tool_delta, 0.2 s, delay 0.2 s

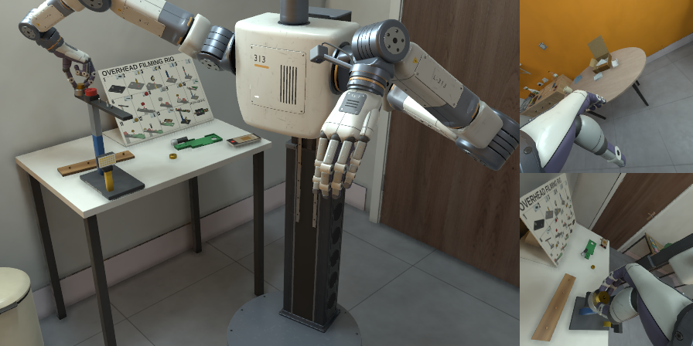R -572 527 1706, 0 100 -1, 92 0 40, 19, tips 15 29 124, 24 62 125, 6 63 125, -9 40 61, -21 39 55. L 125 408 816, 0 100 0, 53 0 84, 96, tips 15 12 123, 21 -106 124, 4 -106 125, -13 -107 122, -28 -104 102. Base. Camera 841, 0 45 90, 100 0 0

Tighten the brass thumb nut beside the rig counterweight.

R499500499500500544485t501519494i498490497m499491496r500501496l500501497 L500500500 B500500500
